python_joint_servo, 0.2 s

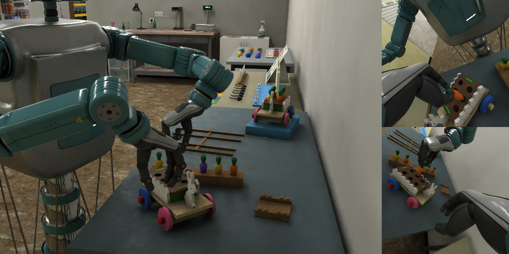R joints 66 43 -48 86 86 -76 -31, 540 -211 1042, 0 1 -100, 45 90 1, 30, tips 15 25 124, 24 69 125, 6 69 125. L joints 84 13 -80 68 114 -87 -82, 451 11 1021, 0 -1 -100, 71 71 0, 5, tips 15 -31 124, 16 -58 126, 7 -45 64. Torso joints 363. Base. Camera 930 -806 1403, -45 84 -32, 88 47 0
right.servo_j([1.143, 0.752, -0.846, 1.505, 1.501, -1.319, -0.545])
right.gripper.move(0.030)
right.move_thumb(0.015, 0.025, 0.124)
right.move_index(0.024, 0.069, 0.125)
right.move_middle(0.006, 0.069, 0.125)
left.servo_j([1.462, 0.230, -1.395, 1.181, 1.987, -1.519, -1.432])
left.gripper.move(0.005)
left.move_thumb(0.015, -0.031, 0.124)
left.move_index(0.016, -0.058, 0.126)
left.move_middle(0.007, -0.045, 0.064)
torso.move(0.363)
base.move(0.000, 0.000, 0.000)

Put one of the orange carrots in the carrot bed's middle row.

right.move_thumb(0.016, 0.024, 0.125)
left.servo_j([1.446, 0.226, -1.398, 1.170, 1.977, -1.511, -1.447])
left.gripper.move(0.000)
left.move_thumb(0.017, -0.042, 0.121)
left.move_index(0.018, -0.048, 0.122)
left.move_middle(0.007, -0.045, 0.063)
